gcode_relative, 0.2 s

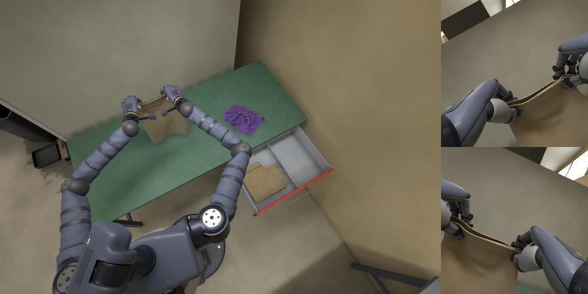R 757 -201 1300, 51 35 -78, 84 0 55, 0, tips 15 45 122, 22 59 127, 4 57 126, -13 49 122, -28 52 109. L 749 -71 1310, 54 -17 -82, -84 -1 -55, 0, tips 15 -37 126, 21 -52 126, 3 -51 127, -13 -47 121, -28 -49 109. Base. Camera 47 -230 2183, 35 -15 -92, -36 -93 1

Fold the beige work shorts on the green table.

T1 G91 G1 X-8.6 Y10.0 Z-12.6 A-1.2 B1.1 C-0.1 S0.0
T2 G91 G1 X-8.5 Y10.4 Z-14.6 A-1.2 B1.0 C0.3 S0.0
